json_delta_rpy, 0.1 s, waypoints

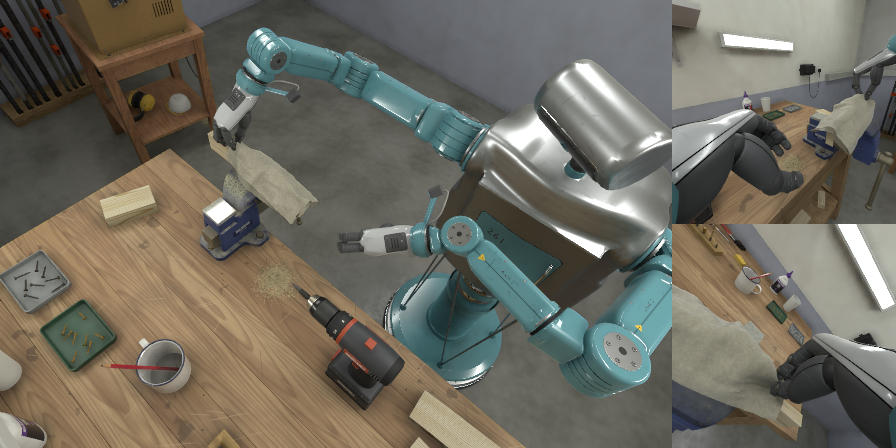R 424 -618 210, -1 -14 -99, 100 -7 0, 0, tips 15 39 125, 22 52 126, 4 52 126. L 410 -261 185, -12 -66 -74, -91 37 -18, 36, tips 15 -21 124, 21 -72 125, 4 -72 125. Camera 819 -32 886, -47 -32 -82, -66 75 8

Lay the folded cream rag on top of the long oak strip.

{"right": {"position": {"x": 0.3, "y": -0.2, "z": -1.7}, "rotation": {"roll": 0.1, "pitch": 0.0, "yaw": 0.1}, "thumb": {"thumb_x": 0.5, "thumb_y": 0.5, "thumb_z": -2.5}, "index": {"index_x": -1.0, "index_y": 5.5, "index_z": -0.5}, "middle": {"middle_x": -0.1, "middle_y": 7.5, "middle_z": -0.5}}, "left": {"position": {"x": 0.1, "y": -1.1, "z": -0.4}, "thumb": {"thumb_x": 0.0, "thumb_y": 0.6, "thumb_z": 0.0}, "index": {"index_x": 0.1, "index_y": -0.6, "index_z": -0.1}, "middle": {"middle_x": 0.0, "middle_y": -0.4, "middle_z": -0.2}}}
